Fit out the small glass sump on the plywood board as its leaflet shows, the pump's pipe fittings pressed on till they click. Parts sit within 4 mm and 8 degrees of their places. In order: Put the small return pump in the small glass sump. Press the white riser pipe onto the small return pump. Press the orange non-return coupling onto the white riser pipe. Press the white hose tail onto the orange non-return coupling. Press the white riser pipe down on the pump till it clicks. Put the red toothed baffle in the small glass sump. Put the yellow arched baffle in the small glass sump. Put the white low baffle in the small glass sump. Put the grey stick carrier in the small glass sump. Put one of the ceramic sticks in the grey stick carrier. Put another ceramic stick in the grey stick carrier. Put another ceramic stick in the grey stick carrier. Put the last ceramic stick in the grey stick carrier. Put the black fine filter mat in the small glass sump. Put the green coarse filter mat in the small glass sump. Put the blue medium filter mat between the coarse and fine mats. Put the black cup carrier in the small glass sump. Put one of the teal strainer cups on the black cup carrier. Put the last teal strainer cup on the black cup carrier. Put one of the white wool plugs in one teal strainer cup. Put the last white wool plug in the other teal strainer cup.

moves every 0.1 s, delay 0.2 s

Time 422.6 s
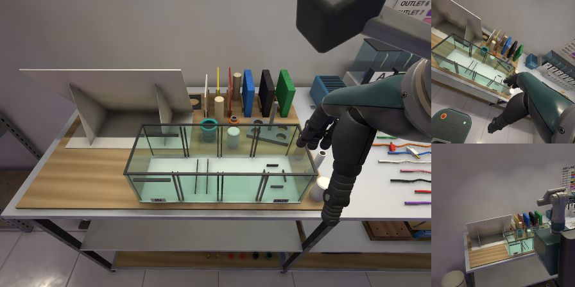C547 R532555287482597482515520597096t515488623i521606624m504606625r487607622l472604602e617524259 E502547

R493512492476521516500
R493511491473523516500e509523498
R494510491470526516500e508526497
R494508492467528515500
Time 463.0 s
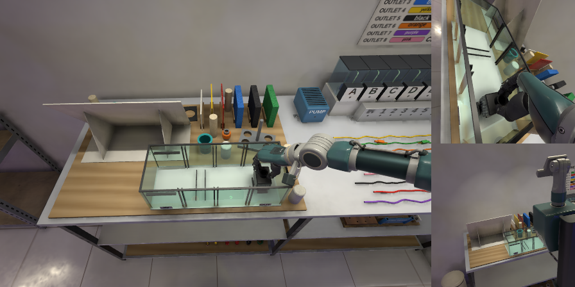C552 R542657341499600500424499565021t515527624i523563625m505562624r490543556l478542551e613568278 E500552

R500505499
hold
Rt501524492m501489495
hold
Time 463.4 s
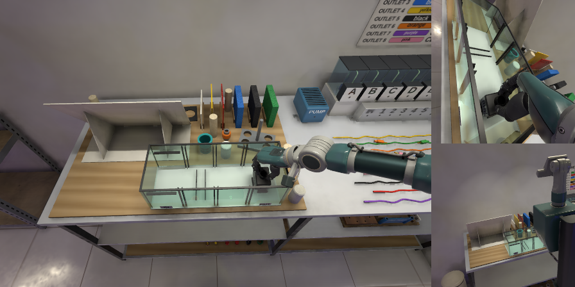C552 R542657342498600501424498565021t515526624i523562625m505562623r490543556l478542551e613569279 E500552

hold
hold
hold
hold
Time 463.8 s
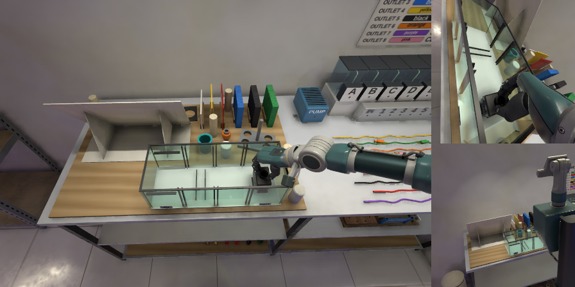C552 R542657342498600501424498565021t515526624i524561624m506562623r490543556l478542551e613569278 E500552

R499500499
R499497499
R499492499t501526491i499494498m500489496
R499486498
R499476498t502524492i498492498
R498470498
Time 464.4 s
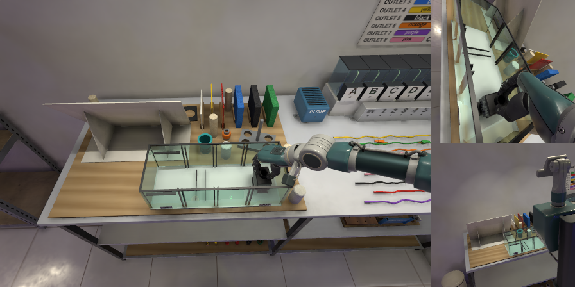C552 R542654341499600500424499565021t514528624i524563625m506563625r490543556l478542551e614567277 E500552

R498474499
R498483499t503522493m499486494
R498491499
R499494499
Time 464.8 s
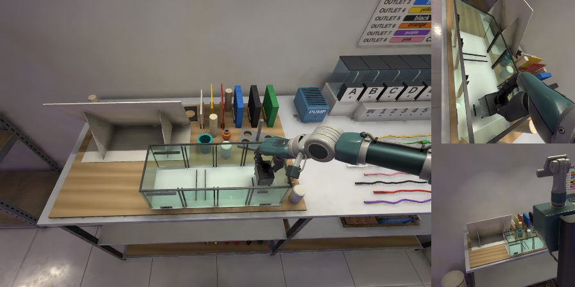C552 R542645341499600500424499565021t514528624i523564625m506563625r490543556l478542551e616564275 E500552

R499496499
R499497499
hold
hold
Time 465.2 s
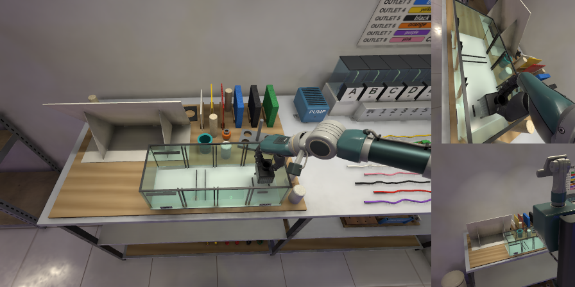C552 R542643341499600500424499565021t515528624i523564626m506563625r490543556l478542551e616563275 E500552

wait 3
R499501499
R500504499499499501500
R500507499499499502500
R500509499
R500512499500500501500
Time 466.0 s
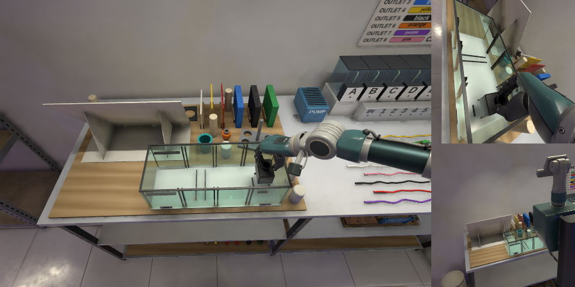C552 R543645342498600499423499564021t515528624i523564626m506563625r490543556l478542551e616564275 E500552

R499514499e497504504
R498517498e496504506
R498517499
R499515499
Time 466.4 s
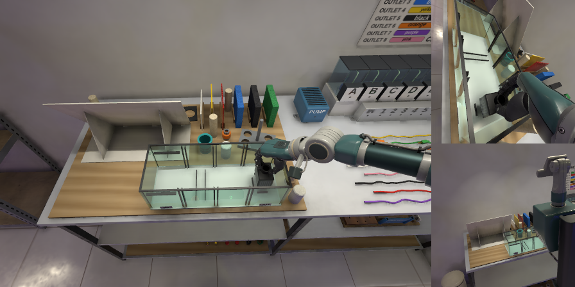C552 R543651341496600499423498564021t515528624i523564626m506563625r490543556l478542551e614566276 E500552

R499511499
R499507498
R498504498t501522493i499490497
R499501499
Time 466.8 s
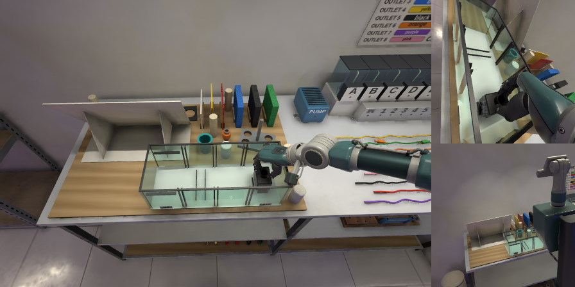C552 R543657341496600499423498564021t515528624i523564626m506563625r490543556l478542551e613568278 E500552

hold
hold
hold
hold
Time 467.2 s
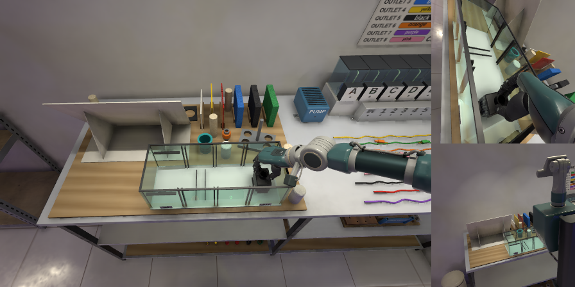C552 R543658341497600499423498564021t515528624i524563625m506563625r490543556l478542551e613569278 E500552

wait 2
R498499499t500511497i499495498m500493497
Rt499500500i500499500m500499500
Rt500499500i500501500m500501500
Rt500499500i500502500m500502500
R499500498t500499500i500503500m500502500
Rt500498500i500503500m500503500
Rt500494500i500507500m500507500r500499504l501498502
Rt500496500l500499503
Rt500498500r500497504l500498505
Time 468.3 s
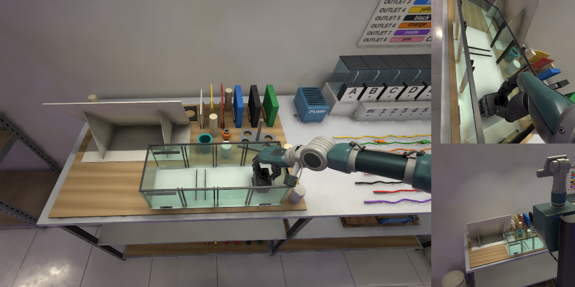C552 R543658342496600499423498564031t515523624i524569626m506568625r490543557l478541552e613569278 E500552

Ri500501500r500499505
Rr500499505
Rr500500504l501500502
hold
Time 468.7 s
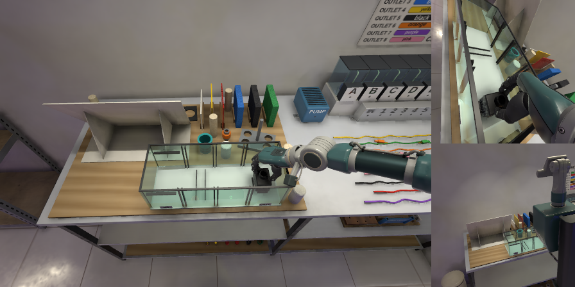C552 R543658342496600499423498564037t515521624i524573625m506572625r490540563l478539557e613569278 E500552

Rl500500502
Rm501500500r500500501l500500502
R499494499
R499486499t501501500
R499476499500499501500t500502500i500498500m500499500
R500468499499498501500t501508499i499496499m500496499r500500499l501500499
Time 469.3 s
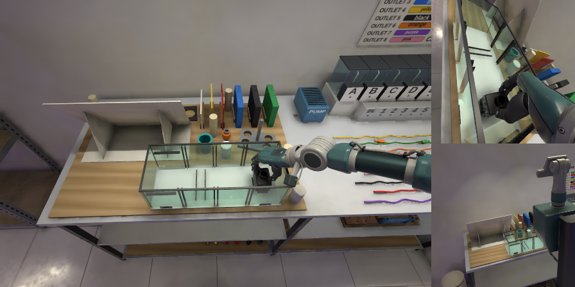C552 R543657342497600499423498564037t515521624i524573625m507572625r490540566l478539559e614568277 E500552

R505462499497498501500t500502500i500498500m500499500r500500499l501500500
R510458500496497502500t500499500r499500500
R518460501495497503500r500500501
R528466502495497503500i500501500
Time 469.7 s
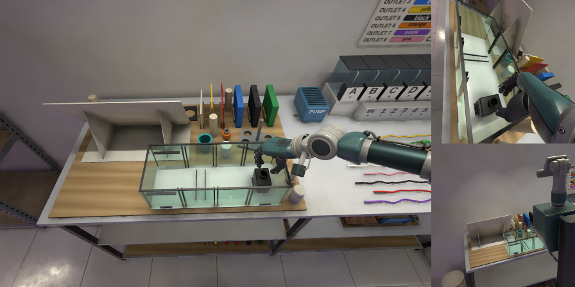C552 R545643342495600496422499563030t515525624i524570625m507570625r490540566l479539559e617563273 E500552

R537476503495497503500e507493486
R542487503495496503500e505497489
R539501504496497502500e502501495
R530515503496498502500
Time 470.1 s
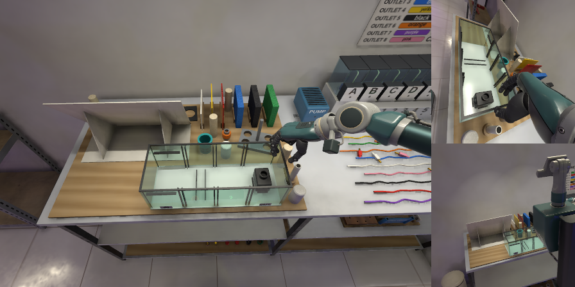C552 R558631343491599489419499559033t515523624i524571625m507571625r490540566l479539559e620560267 E500552

R518522501497498501500
R507523500
R501518499
R500512499500500500500
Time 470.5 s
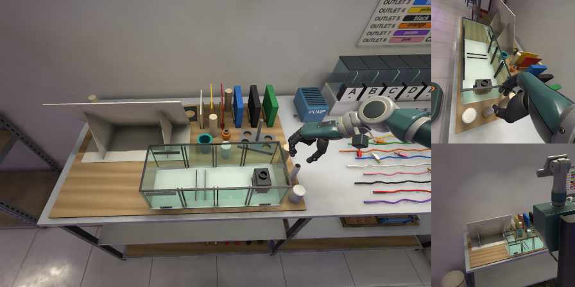C552 R569637344488598484417499556033t515523624i524571625m507571625r490540566l479539559e619563268 E500552

R499506499
R499503499
hold
R499500499
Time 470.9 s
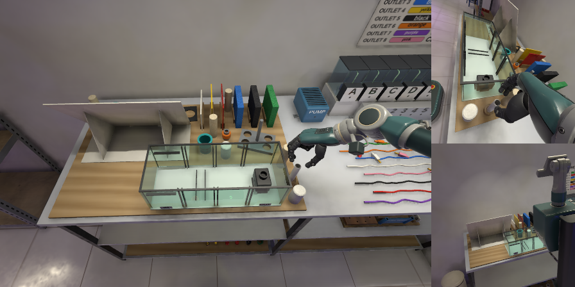C552 R569642344488598484417499556033t515523624i524571625m507571625r490540566l479539560e619565269 E500552

hold
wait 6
R499506498
R499513497499500500500
R499516497
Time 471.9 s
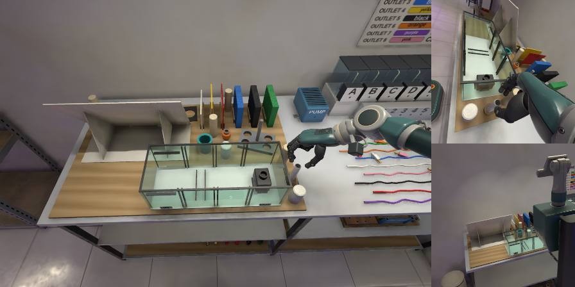C552 R569642344488598484417499556033t515523624i524571625m507571625r490540566l479539559e619565269 E500552

R499515498
R499511499
R498507499
R498503499
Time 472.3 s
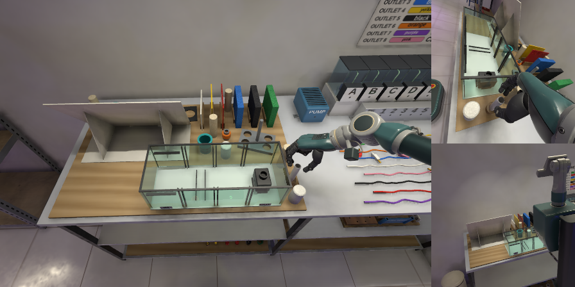C552 R569649343488598482417500556033t515523624i524571625m507571625r490540566l479539560e618568270 E500552

hold
hold
Rt500502500i500497500m500497500
Rt500504500i500495500m500495500
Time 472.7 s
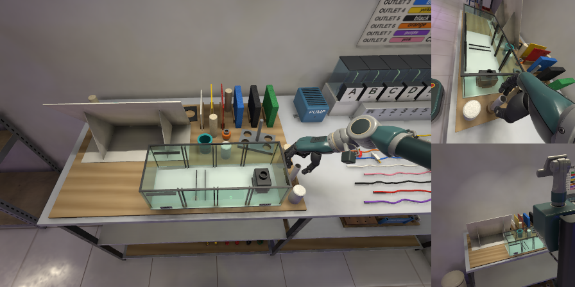C552 R569650343488598483417500556033t515523624i524571625m507571625r490540566l479539560e617568270 E500552

Rt500504500i500495500
Rt500504500i500495500m500495500
Rt500503500i500495500m500495500
Rt500503500i500495500m500495500
Rt500503500i500495500m500495500
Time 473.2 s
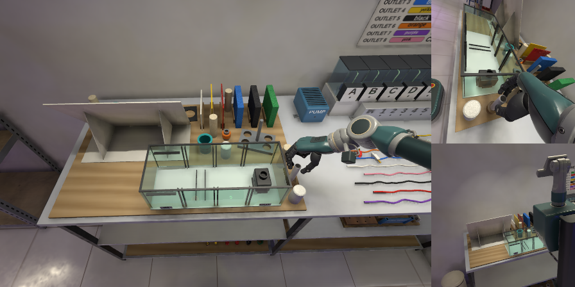C552 R569650343488598483417500556022t515528624i524564625m507564625r490540566l479539559e617568270 E500552

Rt500504500i500495500m500495500
Rt500499500i500494500m499500500
Ri500494500
Rt500505499i499498499m500497499r500500499
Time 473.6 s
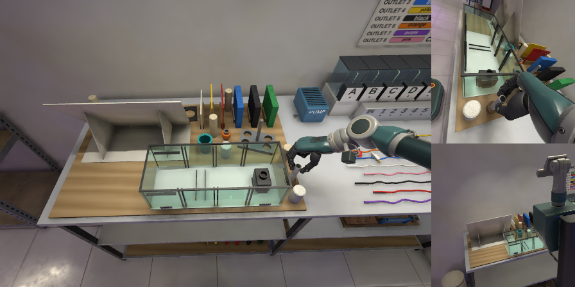C552 R569650343488598483417500556015t515529625i524558626m507560626r490540566l479539560e618568270 E500552

Rt501513497i499498498m500493498r500500497l500500498
Rm500494498
Rt501512497i499496499r500500497l501500497
R499499499t501512497i499495498m500493497r500500497
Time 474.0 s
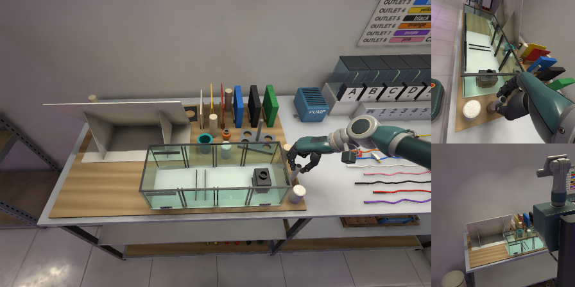C552 R569650343488598483417500556013t515530624i524557625m506559626r490540565l479539558e617568270 E500552

Rr500500497l501500498
Rr500500497l500500498
R499498499t500514496m499492497r500500497l500500498
R499492499t501516495i499494498m499491496l500500498
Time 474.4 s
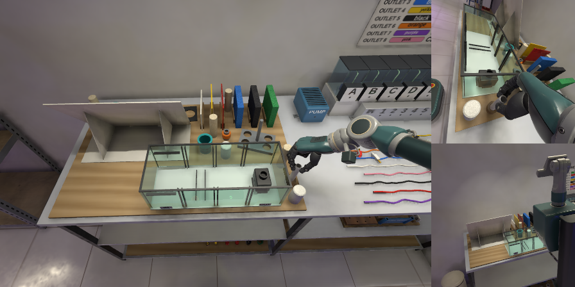C552 R569650343488598483417500556012t516531624i524556625m507559626r490540561l479539555e617568270 E500552

R499484499t501517495r500501497l500501498
R499475499l500501498e504488495
R499466499i498494498m500490496e505486493
R498455498t500516495r499501499l500501499e506483491
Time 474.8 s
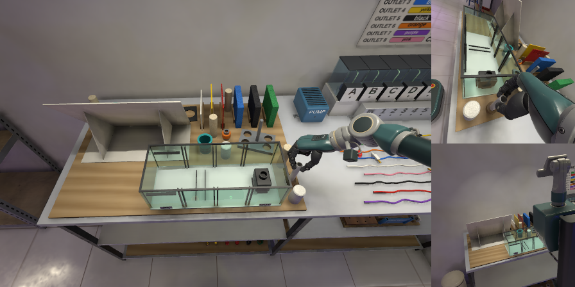C552 R569646343488598483417500556012t516532624i524556625m506559626r491540558l479540553e618566269 E500552

R496447498
R492444498
R486447498t501518494i499492497m499488494r500502499
R474456498t500516495i499493498m499489495l500501499
